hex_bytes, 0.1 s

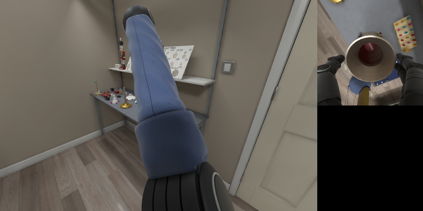R -73 267 1015, 0 100 0, 96 0 27, 143, tips 0 -83 177, 15 82 178, -15 82 178. Base. Head -72 22. Camera 1283, 0 39 92, 100 0 0

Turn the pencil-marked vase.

80080080080080080020D80084B8008007BA8008007BA800800800800800800
